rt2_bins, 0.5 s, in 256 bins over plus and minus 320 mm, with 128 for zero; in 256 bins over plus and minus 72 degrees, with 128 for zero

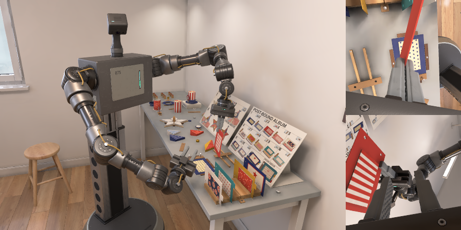R 538 33 169, -22 91 34, -92 -31 25, 32. L 576 202 235, 2 -25 -97, -78 -61 14, 0. Base. Camera 1176 -818 731, -63 70 -34, 74 67 1

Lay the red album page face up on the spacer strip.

0 124 148 135 128 128 129 182 96 147 129 109 123 104 255 128 128 128
